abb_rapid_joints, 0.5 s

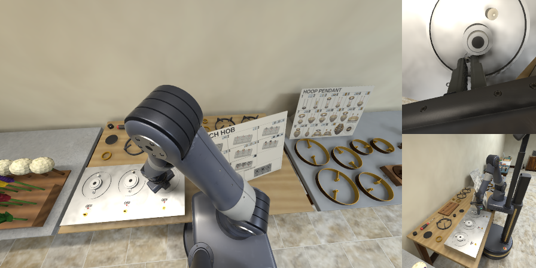R joints -63 40 111 1 28 21, 219 308 79, 0 0 -100, 65 -76 0, 8. Torso joints 582. Base. Camera 13 149 778, 59 -5 -81, -9 -100 0
MoveAbsJ [-62.5,40.4,111.5,0.5,27.9,21.2], vmax, fine, tool0;
g_MoveTo 8.3;
Set_torso [581.5];
Set_base [0.0,0.0,0.0];

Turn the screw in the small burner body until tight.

MoveAbsJ [-63.2,40.8,110.1,0.4,29.3,87.6], vmax, fine, tool0;
g_MoveTo 7.6;
Set_base [-0.1,0.0,0.0];
